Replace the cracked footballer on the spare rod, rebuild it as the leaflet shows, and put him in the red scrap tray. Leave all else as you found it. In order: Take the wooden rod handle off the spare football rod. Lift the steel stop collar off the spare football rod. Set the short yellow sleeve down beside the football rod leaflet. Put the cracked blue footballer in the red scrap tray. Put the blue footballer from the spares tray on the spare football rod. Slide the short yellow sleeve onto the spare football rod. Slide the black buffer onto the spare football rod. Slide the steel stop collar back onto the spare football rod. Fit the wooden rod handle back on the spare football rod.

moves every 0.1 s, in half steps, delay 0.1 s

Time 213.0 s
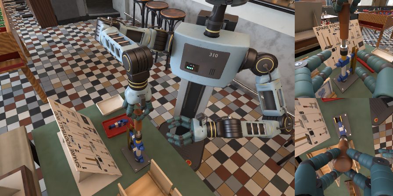C545 R496620348501600497594500534010t520487628i519512629m481505627r481493628e462573419 L528638345404524511511500599046t519531631i519469631m481469631r481531631e650647365

R503536503i504461466m505475483r504531476
R503528503i504461466m505475483r504531476
R503524503i504461466m505475483r504531476
R500526503i504461466m505476483r504531476
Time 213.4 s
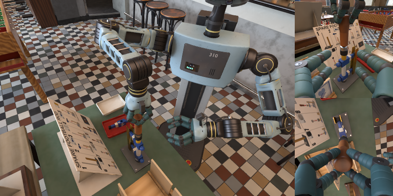C545 R497625348501600496594500534010t520487628i519512629m481505627r481493628e462575419 L528638345404524511511500599046t519531631i519469631m481469631r481531631e650647365

R500526503i504461466m505476483r504531476
R500526503503500500500t499525486i500463473m500470475r500532474
hold
hold
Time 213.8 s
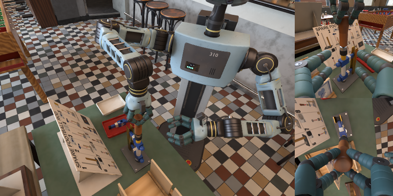C545 R497625348501600495594501534009t520487628i519512628m481504627r481493627e462575419 L528638345404524511511500599046t519531631i519469631m481469631r481531631e650647365

hold
R500516503
R500508503
R500500503
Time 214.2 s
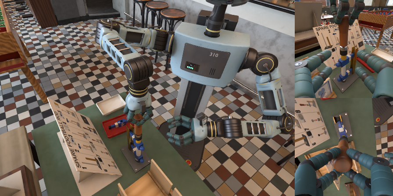C545 R497625348501600496594501534009t521487628i519512628m481504626r481493627e462575419 L528638345404524511511500599046t519531631i519469631m481469631r481531631e650647365

R500492503
hold
hold
hold
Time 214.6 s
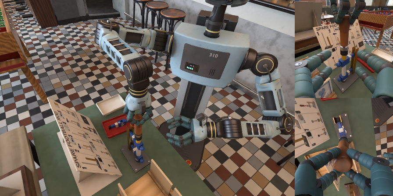C545 R497625348501600497594500534009t521487628i519513629m481504626r481493627e462575419 L528638345404524511511500599046t519531631i519469631m481469631r481531631e650647365

hold
R500494503t499513494i500479489m500484490r500518489
R500492503t500500499i500499500m500499500r500501500
R500476503t500498500i500502500m500502500r500498500
R500454506t500499500i500500499m500501500r500499500
R498428513t499498500i500500499m500502499r500498499
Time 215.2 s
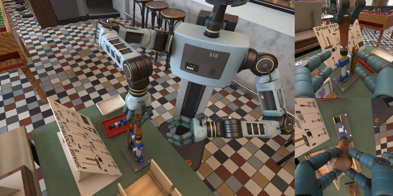C545 R497622348501600497594500534015t521485628i519516629m481507627r481491628e462574419 L528638345404524511511500599046t519531631i519469631m481469631r481531631e650647365

R497414527t499496500i500503499m500505500r500495500
R493424555t499481502i500518501m500524503r500478502
R488442586t499475503i500526502m500533504r500470503
R482462615t498479502m500529503r500473502e463498590
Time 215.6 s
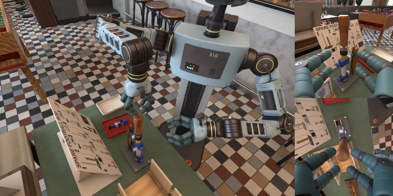C545 R496611355501600496594501534043t520469630i519528630m481524630r481475630e461571424 L528638345404524511511500599046t519531631i519469631m481469631r481531631e650647365

R482476629i500514501m500518501r500483501e459508604
R482486618t499495500m500509500
R488492594i500503500
R494496559i500502500r500498500
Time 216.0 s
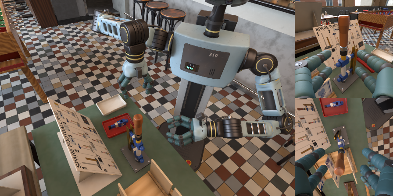C545 R492607372501600496594501534068t519458631i519542631m481542631r481458631e455572439 L528638345404524511511500599046t519531631i519469631m481469631r481531631e650647365

hold
Rm500501500
hold
hold
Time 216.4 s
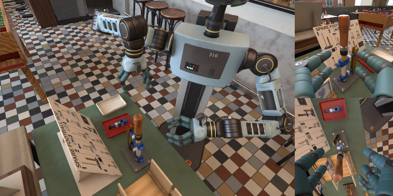C545 R492607376501600497594500534069t519457631i519543631m481542631r481457631e454573441 L528638345404524511511500599046t519531631i519469631m481469631r481531631e650647365

hold
hold
hold
hold
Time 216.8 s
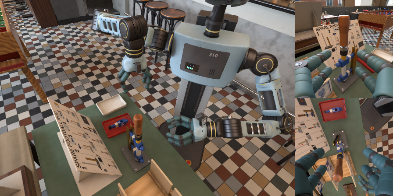C545 R492607376501600497594500534069t519457631i519543631m481543631r481457631e454573441 L528638345404524511511500599046t519531631i519469631m481469631r481531631e650647365

hold
hold
hold
hold
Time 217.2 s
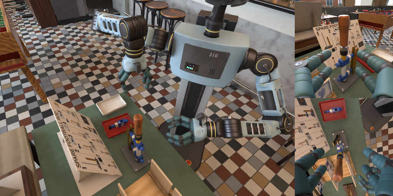C545 R492607376501600497594500534069t519457631i519543631m481543631r481457631e454573441 L528638345404524511511500599046t519531631i519469631m481469631r481531631e650647365

done
